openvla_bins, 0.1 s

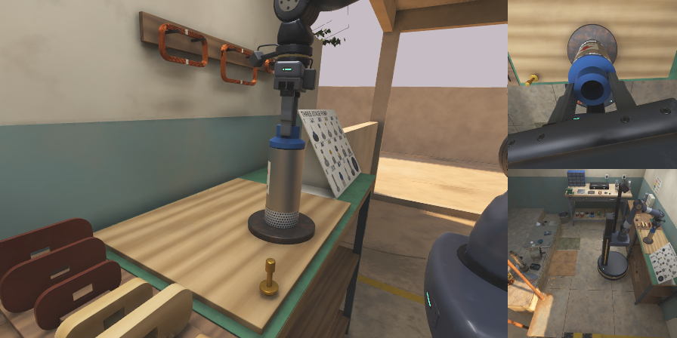R 70 -83 530, -4 97 25, 30 -23 93, 47. Base. Camera 281, 4 -97 -25

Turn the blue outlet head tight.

128 128 128 128 127 128 131 128 128 128
